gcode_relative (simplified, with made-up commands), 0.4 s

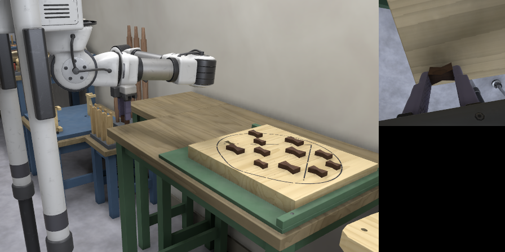R 526 310 58, 0 0 -100, 3 -100 0, 33. Base. Camera -82 -927 485, 56 76 -33, 81 -59 0

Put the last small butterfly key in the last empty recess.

G91 G1 X21.9 Y-74.8 Z42.0 A-0.2 B0.3 C-0.5 S0.0
